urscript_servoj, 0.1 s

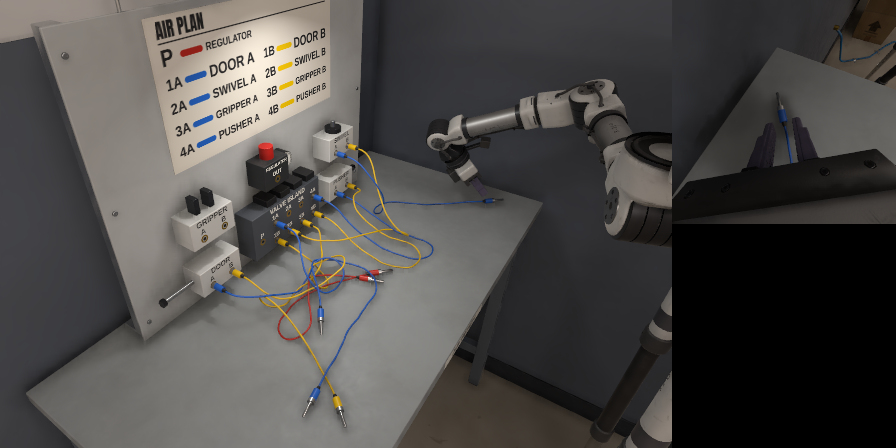R joints 70 99 -116 85 -97 100 152, 615 -392 882, -48 -42 -77, -66 75 1, 25. Torso joints 681. Base. Camera 288 804 1576, 47 -67 -57, -82 -57 0
servoj([1.2220, 1.7195, -2.0251, 1.4871, -1.6978, 1.7486, 2.6510])
rq_move(198)
set_torso([0.681])
set_base([0.000, 0.000, 0.0000])

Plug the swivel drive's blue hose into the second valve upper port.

servoj([1.2485, 1.7027, -2.0538, 1.4958, -1.7373, 1.7059, 2.6265])
rq_move(207)
